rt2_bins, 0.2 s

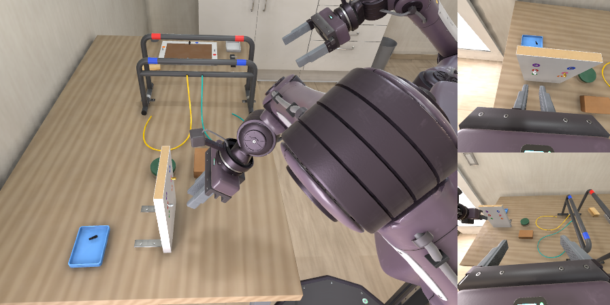R 382 -325 330, 75 36 -56, 44 -90 1, 110. L 500 69 162, 53 19 -83, 34 -94 0, 22. Camera 333 446 675, 18 -70 -68, -95 -29 5

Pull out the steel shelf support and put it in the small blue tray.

0 129 128 128 128 128 128 0 142 133 116 126 130 128 203
